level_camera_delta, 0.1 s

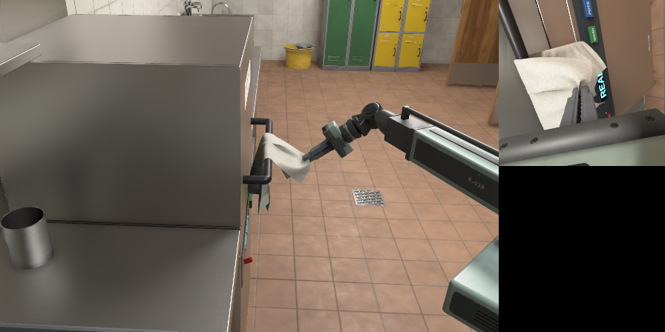R 197 692 1348, -78 62 4, 62 78 -4, 3. Camera 1654, 0 47 88, 100 -1 0

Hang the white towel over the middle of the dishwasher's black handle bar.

R486531500499500482501
